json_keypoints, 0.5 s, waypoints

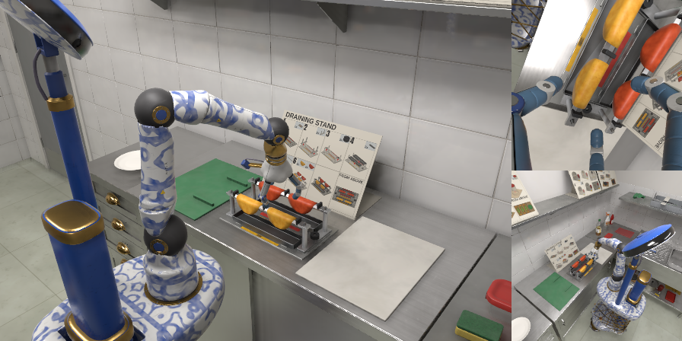R 427 -69 1088, 24 19 -95, 97 -1 25, 90, tips 0 -53 147, 46 27 146, -46 27 147. Base. Camera -490 -858 1816, 64 61 -47, 67 -74 -4
{"arm": {"points": [397.6, -92.7, 1201.6, 373.8, -68.7, 1074.1, 480.0, -70.1, 1101.1], "thumb": [0.0, -52.8, 146.7], "index": [45.7, 26.5, 146.3], "middle": [-45.7, 26.5, 146.6]}, "base": [0.0, 0.0, 0.000]}

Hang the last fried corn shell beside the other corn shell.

{"arm": {"points": [353.2, -92.5, 1245.2, 328.4, -68.6, 1117.7, 435.3, -70.0, 1144.3], "thumb": [0.0, -52.5, 146.7], "index": [45.6, 26.5, 146.3], "middle": [-45.6, 26.2, 146.4]}}
